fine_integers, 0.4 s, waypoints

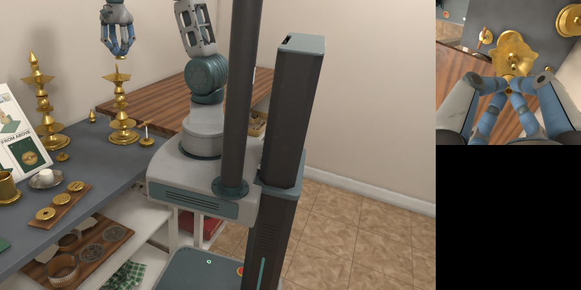R 487 -251 311, 0 0 -100, 84 -54 0, 12, tips 0 -15 157, 16 0 157, 0 16 158, -15 0 157. Base. Camera -184 729 579, 24 -84 -49, -95 -30 6
48699,-25093,31141,-27536,-15108,4,1233,0,-1519,15740,1601,0,15711,0,1614,15814,-1542,0,15672,0,0,0

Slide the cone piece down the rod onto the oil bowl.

48916,-23304,30585,-27616,-15194,-48,0,0,-600,15296,220,0,15016,0,-58,14921,-281,0,14989,1,0,8
